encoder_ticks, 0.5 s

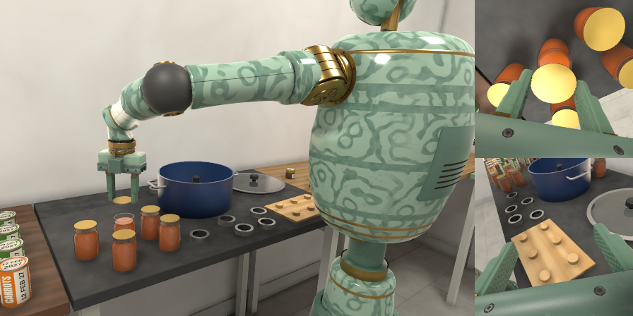R joints -29 59 7 114 147 -58 104, 325 -264 190, 34 89 -29, 93 -36 0, 90. L joints 54 82 -69 89 110 -86 -11, 379 544 144, 0 0 -100, -68 -73 0, 50. Torso joints 437. Base. Camera -463 811 479, 78 -58 -25, -59 -81 6
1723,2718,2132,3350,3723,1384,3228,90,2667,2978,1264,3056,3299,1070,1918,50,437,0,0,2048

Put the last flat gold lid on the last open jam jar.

1724,2718,2131,3350,3723,1384,3228,90,2643,2955,1255,3031,3274,1112,1900,40,437,0,0,2048
